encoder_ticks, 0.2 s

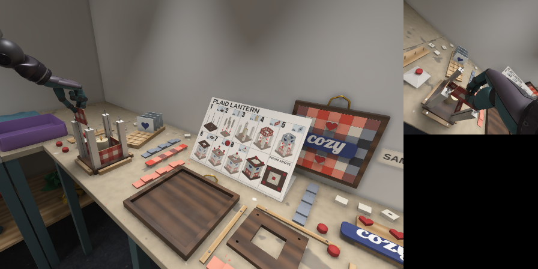R joints -47 13 -17 138 -126 19 144, 415 155 243, 15 -3 -99, 98 14 14, 0, tips 15 40 124, 24 54 125, 6 53 125, -10 43 56, -22 42 51. Torso joints 777. Base. Camera 239 -646 466, 67 62 -41, 69 -72 4
1508,2192,1853,3613,619,2263,3687,0,15,40,124,24,54,125,6,53,125,-10,43,56,-22,42,51,777,0,0,2048

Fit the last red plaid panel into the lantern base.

1518,2203,1863,3614,596,2270,3712,0,17,58,116,22,45,121,5,44,121,-10,43,56,-22,42,51,777,0,0,2048
